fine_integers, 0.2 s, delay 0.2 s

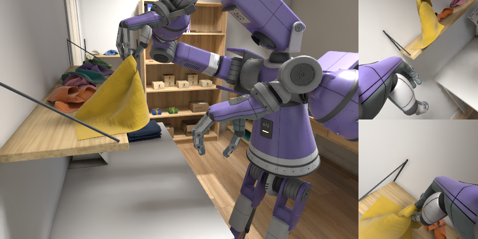R 531 -108 1383, 28 -6 -96, 94 -19 29, 0, tips 14 36 125, 21 49 125, 3 45 125, -13 47 122. L 462 161 1215, 17 -14 -97, -76 61 -22, 40, tips 15 -19 124, 21 -74 125, 4 -74 125, -13 -75 121. Base. Camera 822 524 1460, -55 -76 -33, -81 58 2
53118,-10841,138271,22446,18378,2720,0,1437,3619,12499,2086,4915,12526,265,4538,12500,-1268,4671,12168,46157,16077,121466,-13099,27364,-3130,4048,1539,-1889,12412,2117,-7443,12536,405,-7432,12511,-1281,-7513,12120,0,0,0

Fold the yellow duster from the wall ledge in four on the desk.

49015,-10650,137181,21409,19439,3102,0,1970,7347,10629,1877,2824,11530,563,3629,11968,-1268,4667,12169,45284,16869,116636,-12097,27488,-4061,4027,1527,-1908,12410,2123,-7471,12541,402,-7504,12559,-1285,-7516,12117,1,-5,-2
